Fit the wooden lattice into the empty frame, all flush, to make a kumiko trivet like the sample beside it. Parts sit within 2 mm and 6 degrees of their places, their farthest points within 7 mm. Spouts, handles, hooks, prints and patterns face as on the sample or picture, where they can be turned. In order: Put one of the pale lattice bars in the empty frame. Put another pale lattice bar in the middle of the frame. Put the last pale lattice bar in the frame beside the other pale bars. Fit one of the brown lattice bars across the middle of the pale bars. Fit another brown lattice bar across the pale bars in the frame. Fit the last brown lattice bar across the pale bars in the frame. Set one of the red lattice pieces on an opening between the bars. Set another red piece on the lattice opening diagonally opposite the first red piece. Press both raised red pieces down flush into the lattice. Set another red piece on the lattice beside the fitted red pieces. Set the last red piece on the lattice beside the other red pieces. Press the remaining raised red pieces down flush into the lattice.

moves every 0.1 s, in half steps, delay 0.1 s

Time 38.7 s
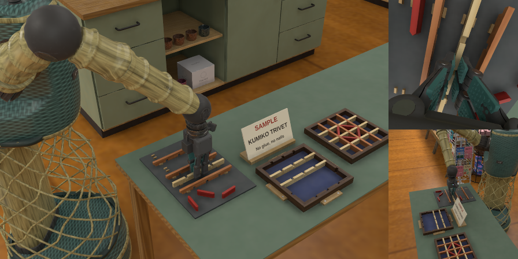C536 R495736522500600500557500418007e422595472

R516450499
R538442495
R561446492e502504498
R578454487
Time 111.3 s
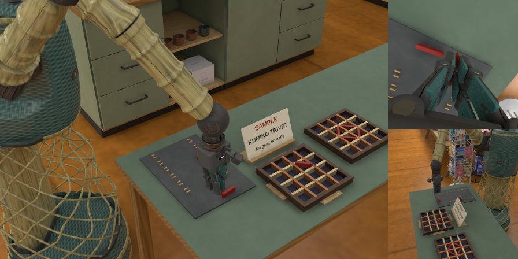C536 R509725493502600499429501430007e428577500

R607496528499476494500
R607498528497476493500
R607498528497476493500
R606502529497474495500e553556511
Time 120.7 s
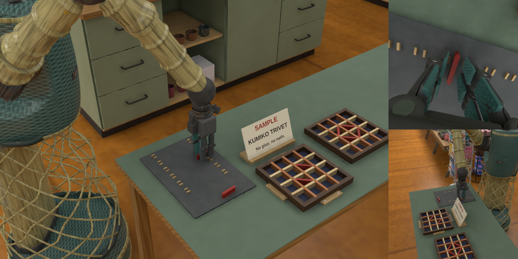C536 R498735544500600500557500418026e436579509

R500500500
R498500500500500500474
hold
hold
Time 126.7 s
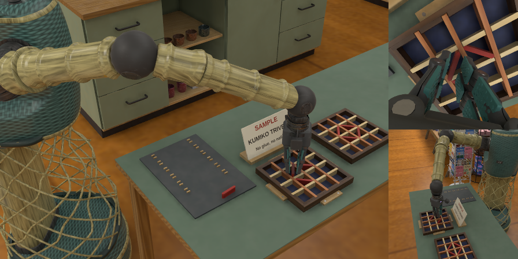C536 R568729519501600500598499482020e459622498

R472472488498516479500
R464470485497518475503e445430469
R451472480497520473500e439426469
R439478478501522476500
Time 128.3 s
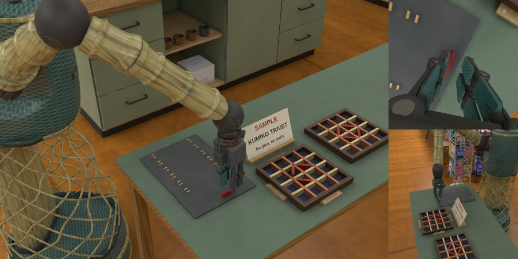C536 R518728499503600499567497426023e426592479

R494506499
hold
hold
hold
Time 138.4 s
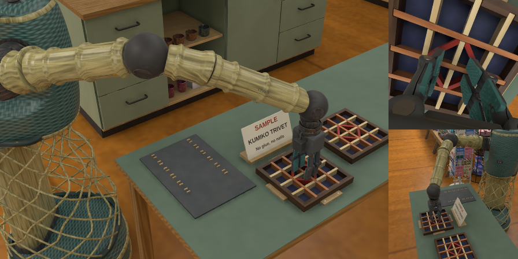C536 R576733517501600500561500421040e466629508

R500524500
R500508500500500500500
R500500500
R500494502
R500478502
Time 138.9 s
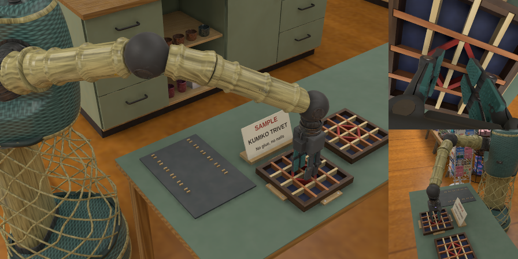C536 R576733517500600501561501421039e465628508

R496462501498500498500
R485448495497500493500
R472438488496500487520e456428465
R456430483496500481500
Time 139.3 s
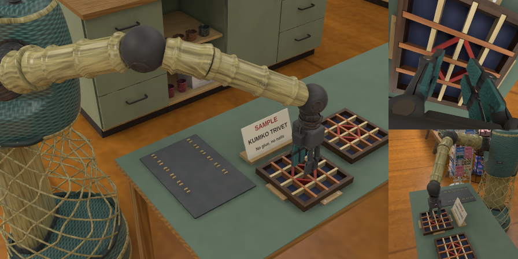C536 R575726517503600500561498421039e463621507

R443426478495500475540
R435426477493500472524
R433430476491500472535
R433434476491500472500
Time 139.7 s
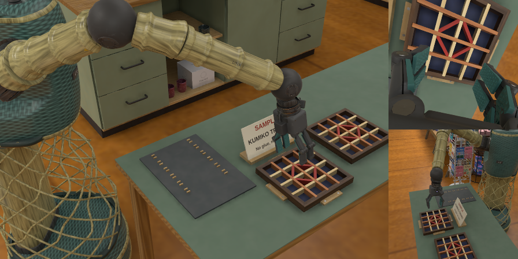C536 R564711512521598495559484421083e446598498

R437438477493500472518
R451450482496500479500
R465464489497500485500e454456503
R485484495
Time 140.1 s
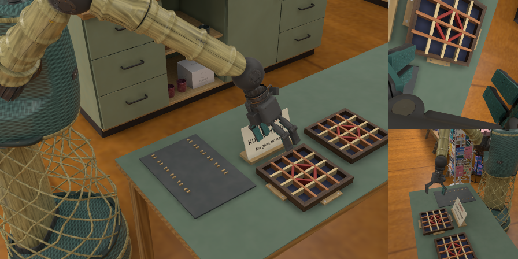C536 R551698507541591491554468422112e428578497

R496496497
hold
hold
hold
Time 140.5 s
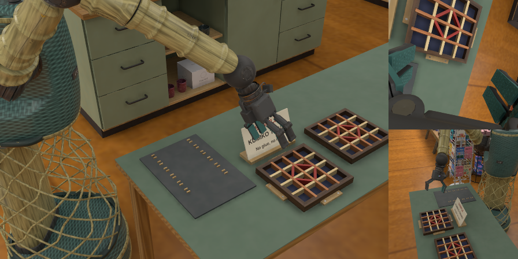C536 R549696506543590490553466423112e425576497

hold
hold
hold
hold
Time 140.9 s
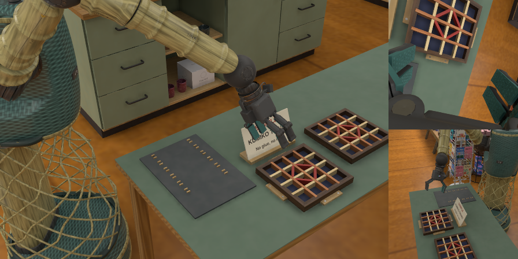C536 R549696506543590490553466423112e425576497

hold
hold
hold
hold
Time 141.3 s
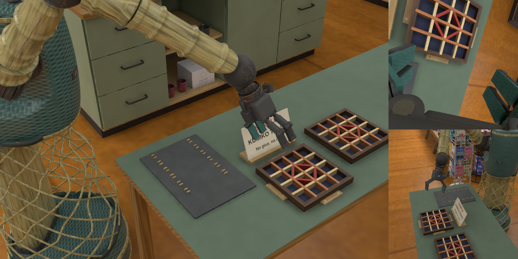C536 R549696506543590490553466423112e425576497

done
